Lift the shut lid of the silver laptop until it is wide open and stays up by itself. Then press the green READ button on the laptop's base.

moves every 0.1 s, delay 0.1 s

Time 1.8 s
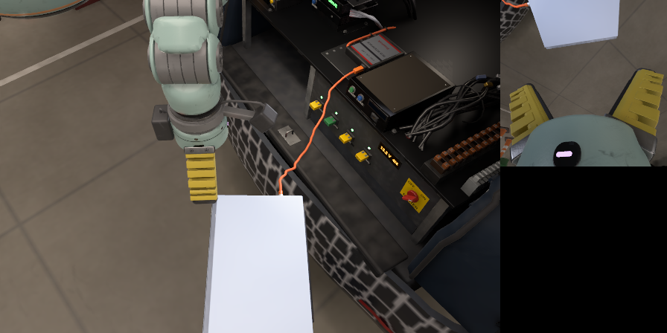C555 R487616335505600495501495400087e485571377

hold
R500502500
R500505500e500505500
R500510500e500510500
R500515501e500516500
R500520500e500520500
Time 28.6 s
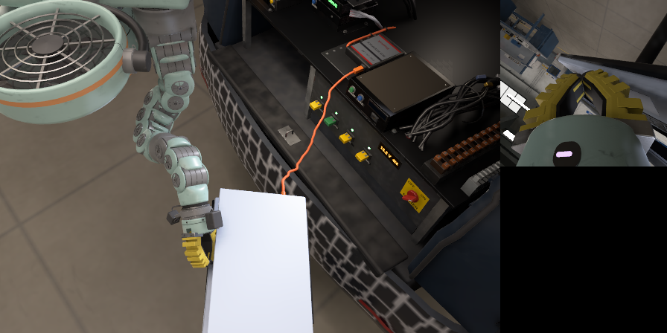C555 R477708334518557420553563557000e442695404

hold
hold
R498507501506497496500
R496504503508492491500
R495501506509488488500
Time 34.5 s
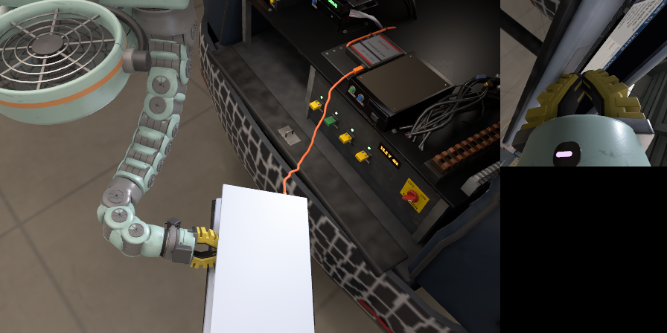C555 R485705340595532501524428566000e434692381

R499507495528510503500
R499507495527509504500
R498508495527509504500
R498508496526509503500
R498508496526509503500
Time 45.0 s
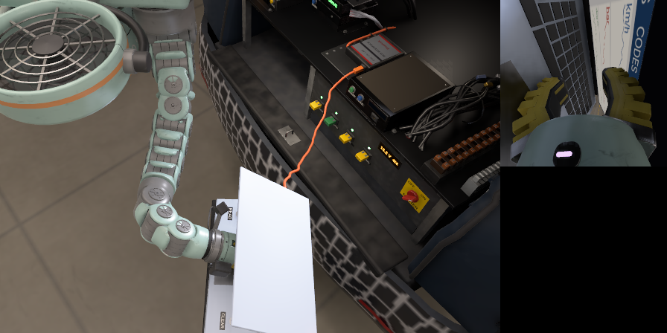C555 R507702335589545497545411499050e451688376

R498515502502500514500
R497515502502500515500
R496515502502500515500
R495516502502500516500
R498516502502500516500
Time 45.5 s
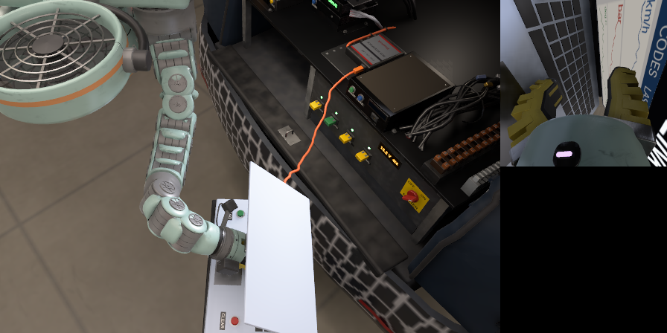C555 R509702335581558498558419498061e454683374

R497517502502500516500
R498517502502500515500
R499516502502500515500
R497516502502501514500
hold
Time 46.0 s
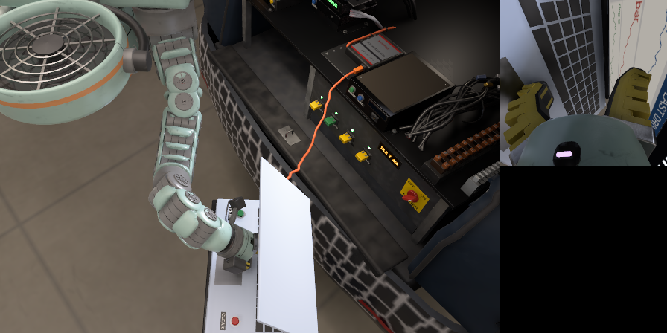C555 R510702335569572498572431498078e460677372

hold
hold
hold
hold
hold
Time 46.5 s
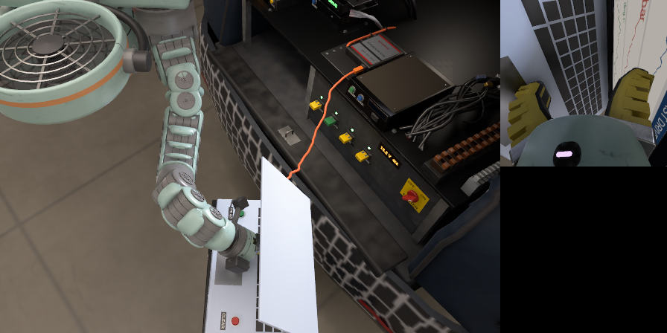C555 R510702335566575498575434497080e461676372

hold
hold
hold
hold
hold
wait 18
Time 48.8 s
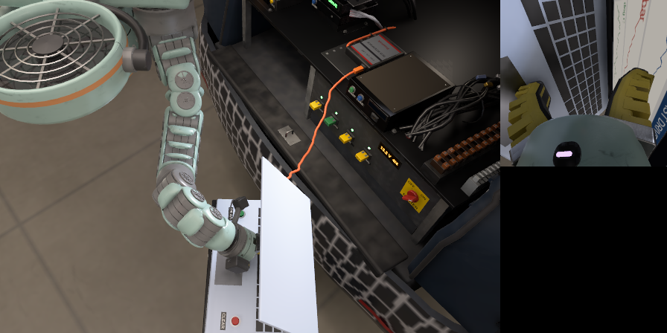C555 R510702335566575498575434497080e461676372

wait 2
R495503502501500493460
R494493501501500481490
R493486501501501475490
R495481501500501474460
R497487500499501481460
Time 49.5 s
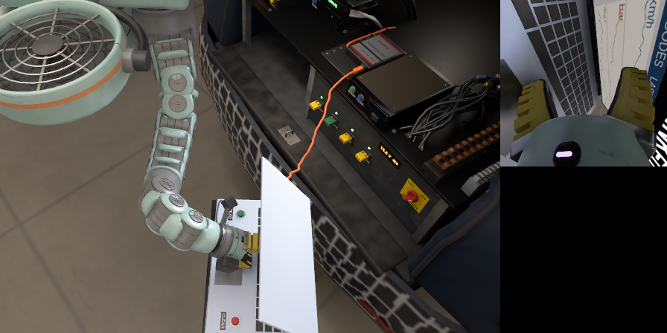C555 R509698335583555498555417497070e455681373

R500496500500500489460
R506501500500500495466
R508504499
R510505500
R509505500
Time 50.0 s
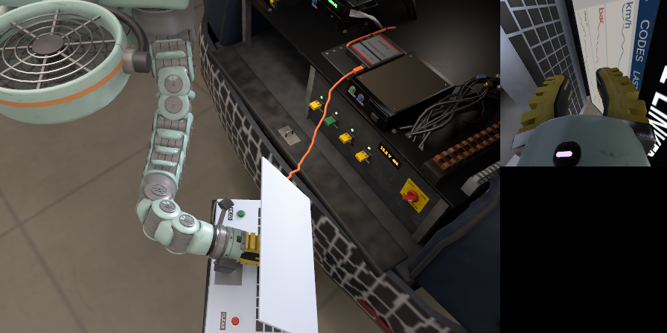C555 R510697335591542498542409497029e452685375

R509506500
R510506500
R510506500
R510506500
R509506500
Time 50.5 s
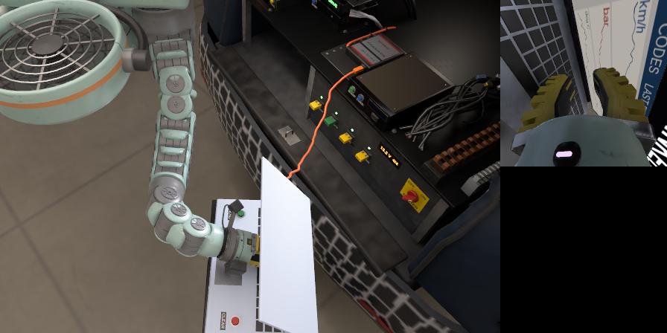C555 R515699335591542498542409497026e456686375

R510506500
R508505499
R505504499
R501505500
R500507501
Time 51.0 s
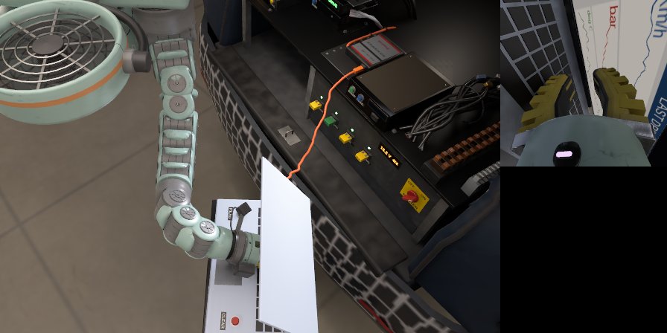C555 R519702335591542497542409497026e459687375

R499510502
R499511502
R499510502
hold
hold
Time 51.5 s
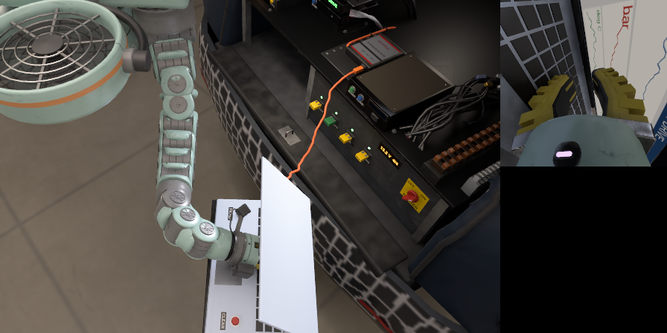C555 R519704335591542497542409498023e459689376

hold
R501509502501500501512
R502510502
R503510502502499500524
R504511502
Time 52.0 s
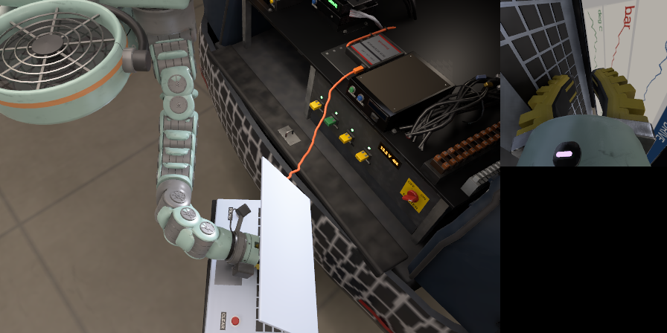C555 R519704335591542497542409498023e459689376

R504511502501500500537
R505511502
R504513502502500501540
R503513502
R504513502502500502540
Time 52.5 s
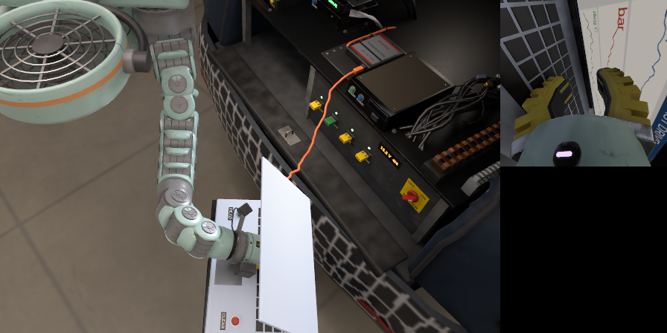C555 R520703335591542497542409498036e459688376

R504514502502500506540
R505515502502500509540
R504515502502500511500
R503515502502500512500
R502516502502500513500
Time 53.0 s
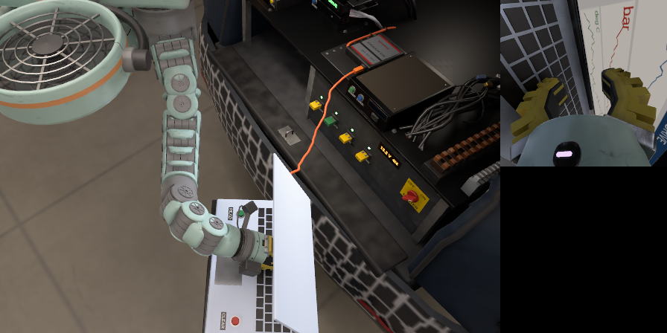C555 R522702335586551497551414498049e461686375

R501517502502500514500
R500517502502500515500
R499518502502500516500
R498518502502500516500
R497518502502500515500
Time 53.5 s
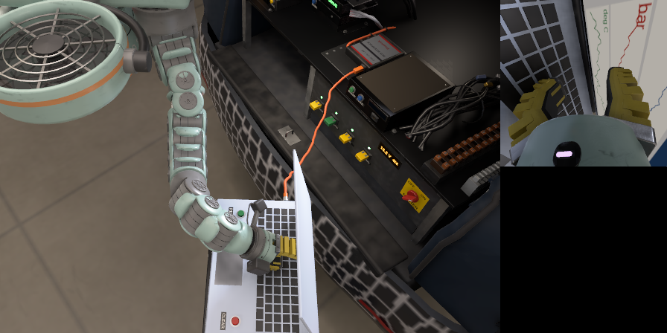C555 R523703335576564498564424498055e467680373

R498502501500500500500
hold
R499504501500500501497
hold
hold
